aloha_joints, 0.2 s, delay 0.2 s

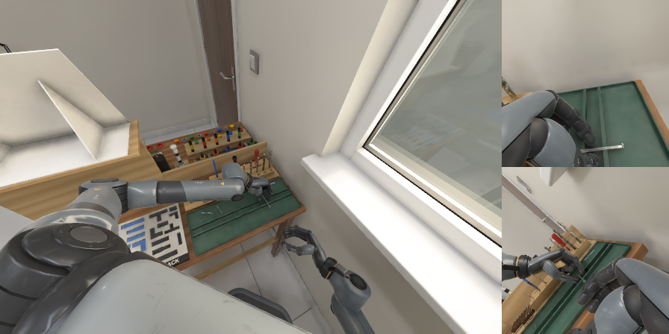R joints -22 29 -31 99 -59 29 155, 363 -19 57, -9 98 -17, 99 6 -16, 30, tips 17 23 123, 26 70 125, 6 70 124, -15 70 121. L joints 28 56 -61 107 49 -34 40, 515 104 18, -18 -31 -93, -91 42 4, 2, tips 17 -33 123, 25 -59 124, 6 -44 75, -13 -40 67. Torso joints 696. Base. Head 20 48. Camera 124 27 665, 63 23 -74, 34 -94 0
[0.489, 0.977, -1.060, 1.865, 0.852, -0.586, 0.697, 0.02, 0.017, -0.033, 0.123, 0.025, -0.059, 0.124, 0.006, -0.044, 0.075, -0.013, -0.040, 0.067, -0.383, 0.515, -0.546, 1.730, -1.032, 0.515, 2.703, 0.32, 0.017, 0.023, 0.123, 0.026, 0.070, 0.125, 0.006, 0.070, 0.124, -0.015, 0.070, 0.121, 0.696, 0.000, 0.000, 0.000, 0.352, 0.838]

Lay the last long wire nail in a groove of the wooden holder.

[0.409, 0.914, -0.990, 1.896, 0.619, -0.754, 0.979, 0.00, 0.017, -0.039, 0.123, 0.024, -0.054, 0.125, 0.006, -0.043, 0.074, -0.013, -0.041, 0.067, -0.383, 0.515, -0.546, 1.730, -1.032, 0.515, 2.703, 0.32, 0.017, 0.023, 0.124, 0.026, 0.070, 0.125, 0.006, 0.070, 0.125, -0.015, 0.070, 0.121, 0.696, 0.000, 0.000, 0.000, 0.352, 0.838]
